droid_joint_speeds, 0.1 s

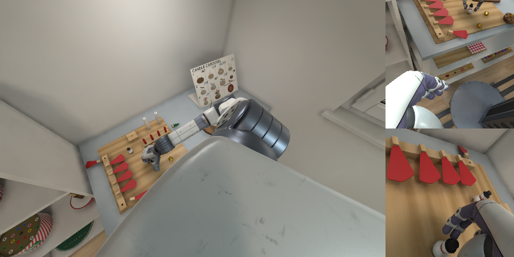R joints 24 51 -69 109 14 -44 49, 427 -170 808, 0 1 -100, 91 42 0, 37, tips 15 21 125, 24 73 125, 7 72 126, -10 40 66, -21 39 60. L joints -57 39 48 133 95 -92 -11, 151 332 1006, -57 -36 -74, -79 49 37, 96, tips 15 12 123, 21 -106 124, 4 -106 125, -13 -107 122, -28 -104 102. Torso joints 820. Base. Head -58 55. Camera 88 -61 1521, 30 -49 -82, -85 -53 0

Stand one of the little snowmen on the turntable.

[-0.06, -0.08, 0.00, -0.14, -0.08, 0.09, 0.01, 0.62, 0.000, 0.000, 0.000, 0.000, 0.000, 0.000, 0.000, 0.000, 0.000, 0.000, 0.000, 0.000, 0.000, 0.000, 0.000, 0.00, 0.00, 0.00, 0.00, 0.00, 0.00, 0.00, 0.00, 0.000, 0.000, 0.000, 0.000, 0.000, 0.000, 0.000, 0.000, 0.000, 0.000, 0.000, 0.000, 0.000, 0.000, 0.000, 0.000, 0.000, 0.000, 0.00, 0.00, 0.00]
